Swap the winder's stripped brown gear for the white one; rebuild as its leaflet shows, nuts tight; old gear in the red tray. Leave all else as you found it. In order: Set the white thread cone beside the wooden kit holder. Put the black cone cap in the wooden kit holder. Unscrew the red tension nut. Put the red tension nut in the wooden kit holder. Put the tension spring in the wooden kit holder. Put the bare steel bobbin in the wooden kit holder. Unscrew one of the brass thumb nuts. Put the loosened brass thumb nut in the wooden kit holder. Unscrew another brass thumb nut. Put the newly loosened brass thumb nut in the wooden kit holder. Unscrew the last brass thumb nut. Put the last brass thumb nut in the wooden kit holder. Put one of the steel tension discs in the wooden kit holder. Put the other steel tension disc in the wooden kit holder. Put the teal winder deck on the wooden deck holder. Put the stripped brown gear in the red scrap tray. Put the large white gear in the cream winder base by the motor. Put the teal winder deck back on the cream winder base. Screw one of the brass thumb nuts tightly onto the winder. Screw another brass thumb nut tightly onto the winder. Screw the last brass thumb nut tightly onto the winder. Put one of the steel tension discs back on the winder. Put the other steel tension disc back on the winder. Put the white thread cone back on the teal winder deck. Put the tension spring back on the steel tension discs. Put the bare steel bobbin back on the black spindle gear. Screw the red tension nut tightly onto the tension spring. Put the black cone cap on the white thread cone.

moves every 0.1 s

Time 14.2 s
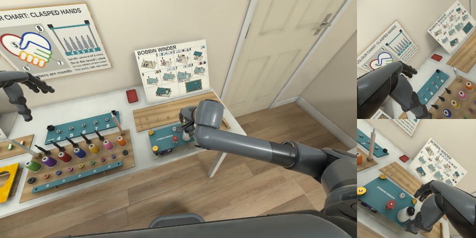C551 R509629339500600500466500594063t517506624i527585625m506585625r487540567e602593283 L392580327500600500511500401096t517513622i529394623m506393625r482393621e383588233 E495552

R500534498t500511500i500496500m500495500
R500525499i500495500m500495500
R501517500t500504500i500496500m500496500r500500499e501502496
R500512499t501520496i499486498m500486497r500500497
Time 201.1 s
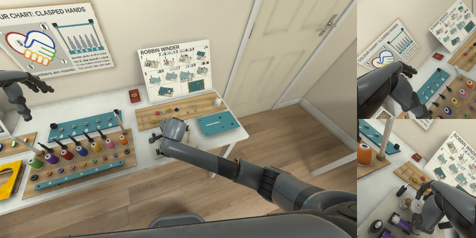C551 R485654345499600500468500595021t517520608i526572609m506545564r486542556e572613278 L392580327500600500511500401096t517513622i529394623m506393625r482393621e383588233 E495552

Rt500495500i500506500m500499506r500499505
R500500500m500500506r500499505
Rm500500506r500499505
R500498500t501499500m500500505r500499505
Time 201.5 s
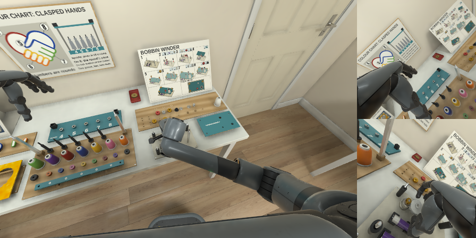C551 R485654345499600500468500595029t517516608i527578609m506544570r487541562e572613278 L391580327500600500511500401096t517513622i529394623m506393625r482393621e383588233 E495552

R500487500m500499505r500499505
R500476500m500500503
R500470500
R500468500e500494510
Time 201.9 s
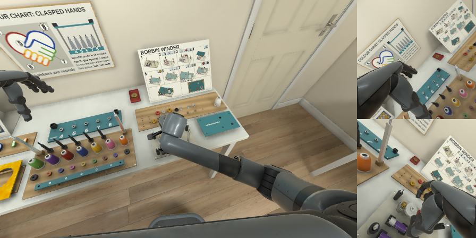C551 R485647345499600500467500595029t517515608i527578609m506544575r487540566e572612279 L391580327500600500511500401096t517513622i529394623m506393625r482393621e383588233 E495552

R500469500
R501473500
R500484500
hold
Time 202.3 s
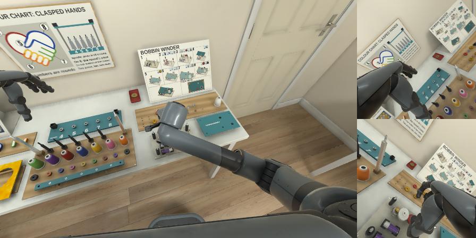C551 R485634345499600500468500595029t517515608i527578609m506544575r487540566e572611283 L391580327500600500511500401096t517513622i529394623m506393625r482393621e383588233 E495552

hold
R500500500
hold
Rt500496505i501507503m500501505r500500501
Rt499484512i502524506m500512524r500502515
Rt499469511i503537502m500546539r499526542
